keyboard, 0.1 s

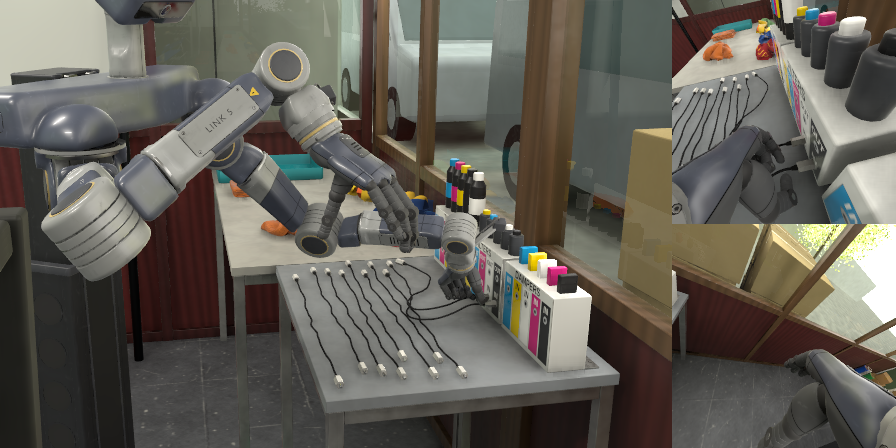R 40 297 984, 0 100 0, 95 0 -32, 96, tips 15 -12 123, 21 106 124, 4 106 125, -13 107 122, -28 104 102. L 314 646 1614, 43 90 2, 32 -13 -94, 7, tips 18 -31 106, 18 -63 108, 6 -44 74, -10 -40 66, -21 -39 59. Base. Camera 692, 0 28 96, 100 0 0

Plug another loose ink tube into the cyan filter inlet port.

L> a8 r8 s10 i1 e5 x1
